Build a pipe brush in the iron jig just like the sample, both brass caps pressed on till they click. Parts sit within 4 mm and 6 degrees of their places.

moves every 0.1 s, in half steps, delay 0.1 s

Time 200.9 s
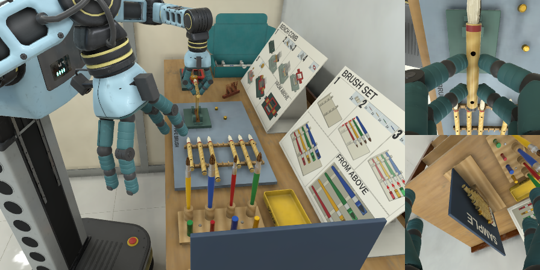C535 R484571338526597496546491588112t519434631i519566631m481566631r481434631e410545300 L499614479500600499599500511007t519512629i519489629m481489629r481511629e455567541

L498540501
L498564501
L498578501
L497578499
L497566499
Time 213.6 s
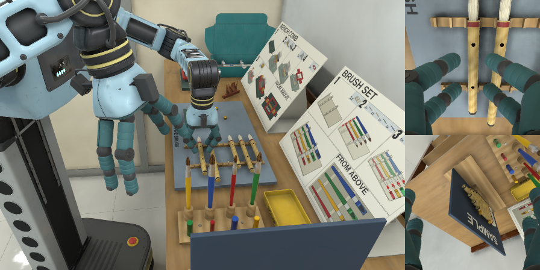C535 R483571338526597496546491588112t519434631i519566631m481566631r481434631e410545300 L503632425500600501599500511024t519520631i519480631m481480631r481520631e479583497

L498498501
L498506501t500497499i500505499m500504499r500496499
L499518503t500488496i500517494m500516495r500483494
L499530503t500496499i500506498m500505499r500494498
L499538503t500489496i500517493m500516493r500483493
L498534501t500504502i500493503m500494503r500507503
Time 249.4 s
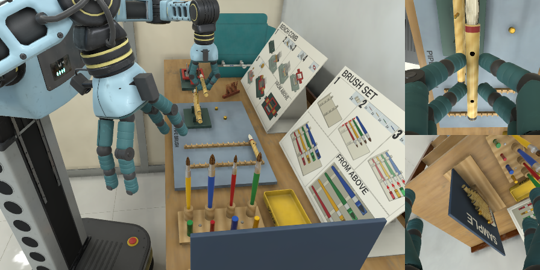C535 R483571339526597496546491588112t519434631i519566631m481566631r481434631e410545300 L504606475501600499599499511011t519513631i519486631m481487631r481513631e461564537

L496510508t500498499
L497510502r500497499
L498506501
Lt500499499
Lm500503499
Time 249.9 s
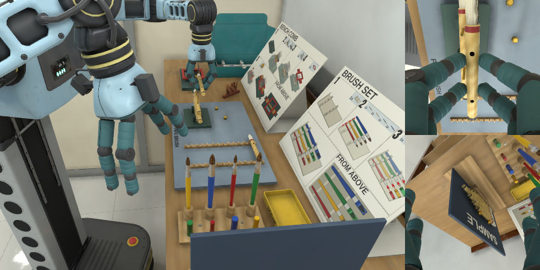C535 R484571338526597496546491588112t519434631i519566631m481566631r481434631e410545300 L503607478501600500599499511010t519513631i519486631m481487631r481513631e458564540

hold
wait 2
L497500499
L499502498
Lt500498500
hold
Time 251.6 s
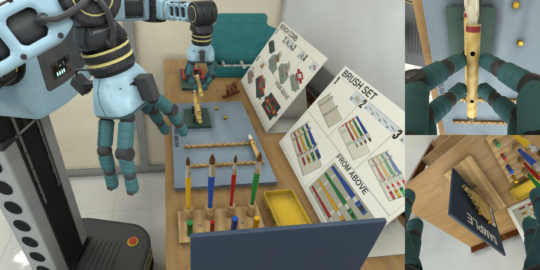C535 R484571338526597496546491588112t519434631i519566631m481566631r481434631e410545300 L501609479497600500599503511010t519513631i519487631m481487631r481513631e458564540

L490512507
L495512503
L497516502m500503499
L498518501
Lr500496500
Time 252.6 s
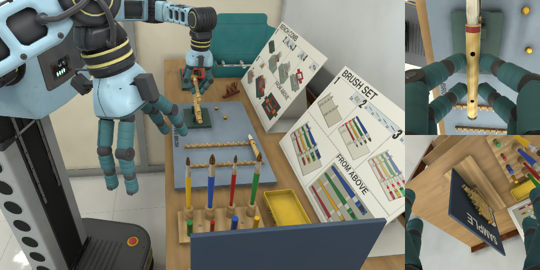C535 R484571338526597496546491588112t519434631i519566631m481566631r481434631e410545300 L499613480494600500599506512010t519513631i519487631m481487631r481513632e457565541

L498536501
L498538501r500496498
L498526501t500497499
hold
Lm500503499
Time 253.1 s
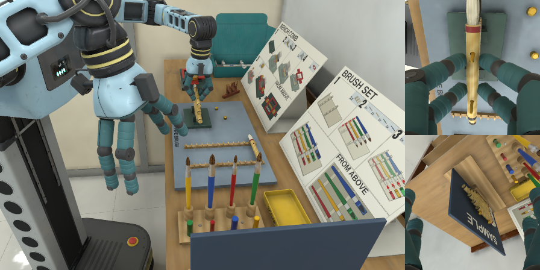C535 R484571338526597496546491588112t519434631i519566631m481566631r481434631e410545300 L499619480494600500599506512010t519513631i519487631m481487631r481513631e456567541

hold
hold
Lt500506500i500495499m500495499r500504499
Lt500507500i500494499m500493499r500506499
Lt500507500i500493499m500493499r500506499
Lt500503500i500496500m500496500r500505500
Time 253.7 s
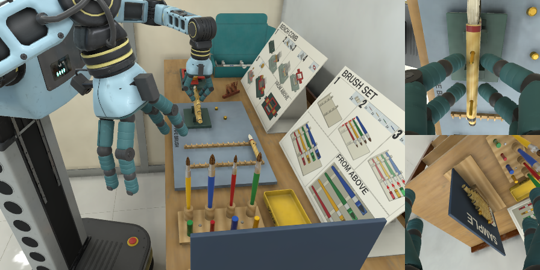C535 R484571338526597496546491588112t519434631i519566631m481566631r481434631e410545300 L499620480494600500599506512017t519517631i519484630m481484631r481516630e456567541

Li500498501r500503501
Lm500500501r500501501
L497488499
L498468497
L501456473
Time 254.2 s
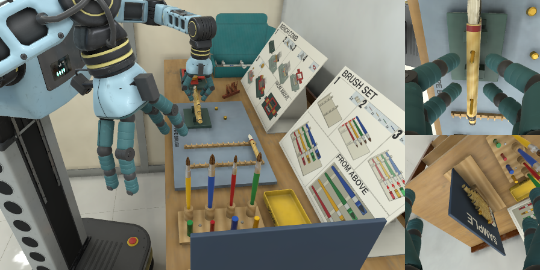C535 R484571339526597496546491588112t519434631i519566631m481566631r481434631e410545300 L499619480494600500599506512024t519520631i519480631m481480631r481520631e456567541

L505458432e555504457
L513470396
L522484373
L540500375499500498500
L564518391499500496500
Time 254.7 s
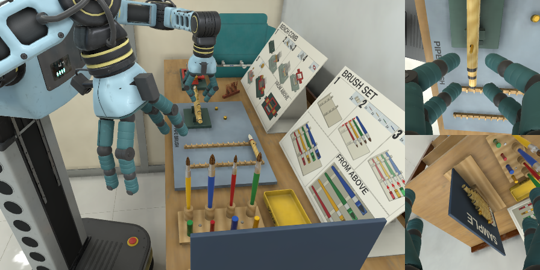C535 R484571338526597496546491588112t519434631i519566631m481566631r481434631e410545300 L502612463494600500599506512024t519520631i519480631m481480631r481520631e467568531

L588534408498500494500
L601542421500502493500
L609546429500502493500
L612548431499500491500
L612550434499500491500
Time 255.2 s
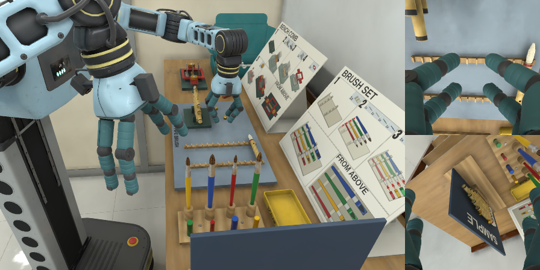C535 R484571338526597496546491588112t519434631i519566631m481566631r481434631e410545300 L521620444496600501599504511024t519520631i519480631m481480631r481520631e480572509

L612552434499500491500
L599550442
L578544456
L552532473
L528518489
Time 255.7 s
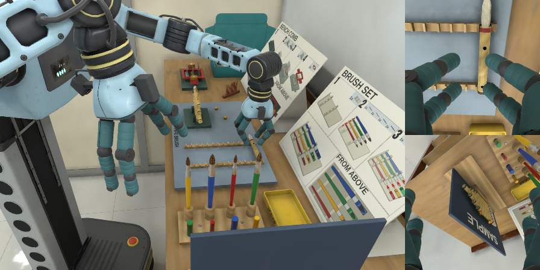C535 R484571338526597496546491588112t519434631i519566631m481566631r481434631e410545300 L542630431498600501599502511024t519520631i519480631m481480631r481520631e485571483

hold
hold
hold
hold
hold
hold
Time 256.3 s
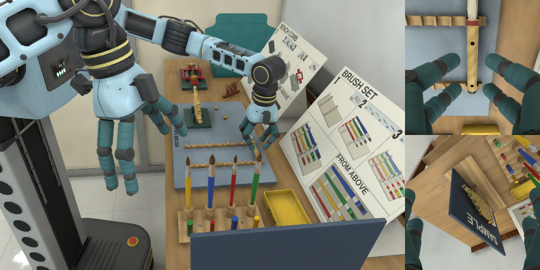C535 R484571338526597496546491588112t519434631i519566631m481566631r481434631e410545300 L545631430500600500599500511024t519520631i519480631m481480631r481520631e485571477

hold
L498500504
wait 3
L497512502t500497500i500505499m500505499r500495499
L497526502t500487495i500520492m500520492r500481492
L497538502t500496499i500507498m500507498r500493498
L496538505t500487495i500519492m500519492r500481492
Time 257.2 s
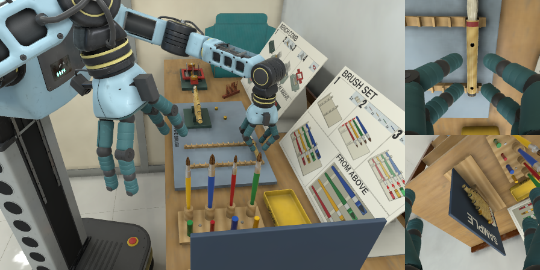C535 R483571338526597496546491588112t519434631i519566631m481566631r481434631e410545300 L545633430500600500599500511013t519516630i519486629m481486630r481514629e484572477

L498528504t500505503i500492504m500492504r500508504
L498514504m500490504
Lt500509504i500487505m500488505r500512505
Lt500504501i500491503m500491503r500508503
Lt500501500i500497501m500496501r500503501
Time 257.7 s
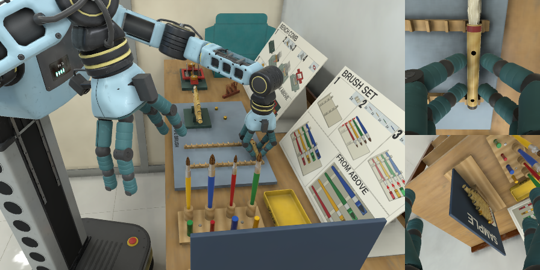C535 R483571338526597496546491588112t519434631i519566631m481566631r481434631e410545300 L545638430500600500599500511015t519516631i519485631m481485631r481515631e484574476

Lt500499500i500501500m500500499r500499500
Lm500502499
hold
L497498502
hold
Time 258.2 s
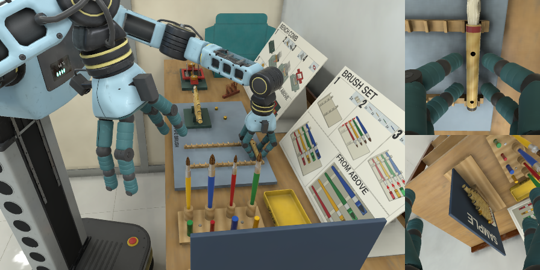C535 R483571338526597496546491588112t519434631i519566631m481566631r481434631e410545300 L545639430500600500599500511018t519517632i519483632m481483631r481517632e484574476

hold
hold
Lt500496499i500505498m500504499r500495498
Lt500489496i500516494m500515495r500484494
Lt500496498i500506498m500505498r500494498
Lt500491496i500514494m500513494r500486494
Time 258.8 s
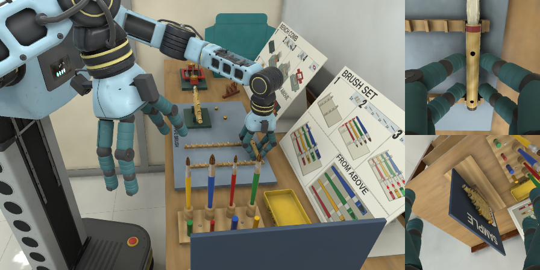C535 R483571338526597496546491588112t519434631i519566631m481566631r481434631e410545300 L545639430500600500599500511010t519513631i519487630m481487630r481513630e484574476

Lt500486494i500521490m500521490r500479490
Lt500485493i500523488m500522489r500477488
L497488502t500485493i500523488m500522489
L496470505t500486494
L487448516i500522489m500521490r500479489
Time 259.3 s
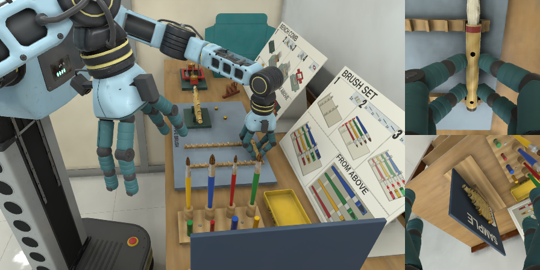C535 R484571338526597496546491588112t519434631i519566631m481566631r481434631e410545300 L544638430500600500599500511007t519512630i519488630m481488630r481511630e484574476

L470430534t500487494i500521489m500520490e506484578
L449426557e500488610
L431430577i500520490r500480490e491490628
L421438588m500519491
L417444593
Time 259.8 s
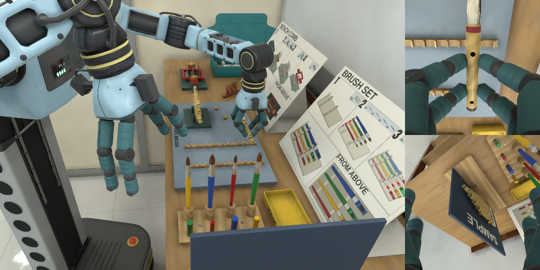C535 R484571338526597496546491588112t519434631i519566631m481566631r481434631e410545300 L537624439501600500599499511007t519512630i519488630m481488630r481511630e484571493

L416446594
L416446594
L416444594
L416446594
L416450594501500502500
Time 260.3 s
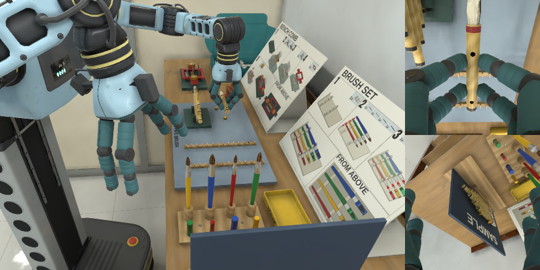C535 R484571338526597496546491588112t519434631i519566631m481566631r481434631e410545300 L520613458501600500599499511007t519512630i519488630m481488630r481511630e476569518

L416458594
L422470585
L436484571499500503500
L455496549
L474506526
